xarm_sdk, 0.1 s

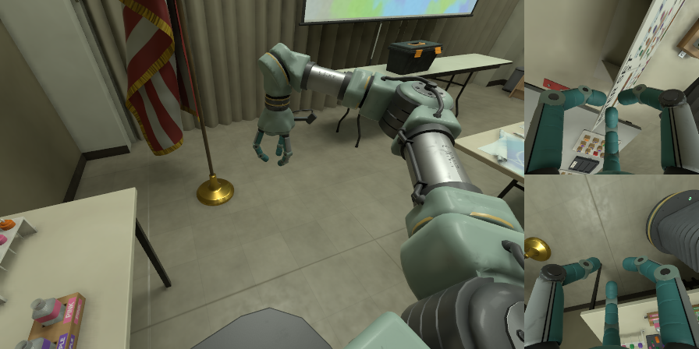R 532 -351 284, 0 0 -100, -54 84 0, 35, tips 0 -26 146, 22 13 146, -22 13 146. L 140 600 293, 0 0 -100, 74 -67 0, 17, tips 0 18 133, 14 -8 132, -14 -8 132. Base. Camera 96 -43 661, 66 -40 -64, -52 -86 0
right.set_servo_cartesian([532.1, -351.3, 284.3, -179.8, -0.1, -147.5])
right.set_gripper_position(212)
right.move_thumb(0.0, -26.2, 146.1)
right.move_index(22.3, 12.9, 146.3)
right.move_middle(-21.9, 12.6, 146.0)
left.set_servo_cartesian([140.2, 599.7, 292.9, 179.8, 0.2, 47.8])
left.set_gripper_position(102)
left.move_thumb(0.0, 17.7, 132.9)
left.move_index(13.6, -8.4, 132.4)
left.move_middle(-13.7, -8.1, 132.5)
base.move(0.0, 0.0, 0.0)

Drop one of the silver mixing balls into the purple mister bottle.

right.set_servo_cartesian([532.1, -351.4, 284.0, -179.9, -0.1, -147.5])
right.move_index(23.0, 13.3, 146.3)
right.move_middle(-22.6, 13.0, 146.0)
left.set_servo_cartesian([71.8, 654.2, 282.2, 180.2, 0.1, 47.7])
left.set_gripper_position(69)
left.move_thumb(0.0, 15.9, 131.8)
left.move_index(12.0, -6.8, 130.8)
left.move_middle(-12.2, -6.5, 130.9)
base.move(0.0, -0.2, 0.0)
